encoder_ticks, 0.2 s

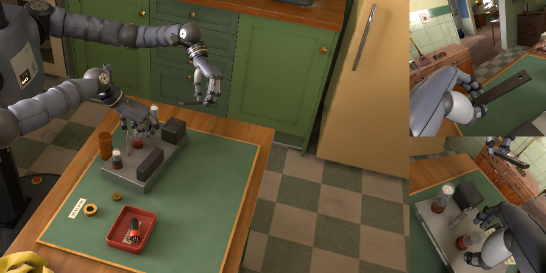R joints 113 44 -106 116 -109 64 -113, 534 -119 119, 1 2 -100, 98 21 1, 55, tips 15 12 125, 24 82 126, 6 82 126, -10 40 60, -22 40 54. L joints 79 13 -47 59 76 -61 11, 716 -16 197, -1 -52 -86, -86 45 -26, 15, tips 15 -32 124, 24 -62 126, 6 -63 125, -10 -43 55, -22 -42 51. Torso joints 611. Camera 881 -1162 1073, -10 74 -66, 98 19 7
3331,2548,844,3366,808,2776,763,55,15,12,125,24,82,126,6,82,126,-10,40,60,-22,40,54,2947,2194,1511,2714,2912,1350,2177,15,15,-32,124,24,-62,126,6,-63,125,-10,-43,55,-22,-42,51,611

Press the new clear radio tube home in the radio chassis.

3330,2548,844,3366,807,2776,763,64,15,7,125,24,86,126,6,86,125,-10,41,62,-21,39,59,2947,2194,1511,2714,2913,1350,2177,0,17,-48,119,22,-52,123,6,-56,122,-10,-42,56,-22,-42,50,611
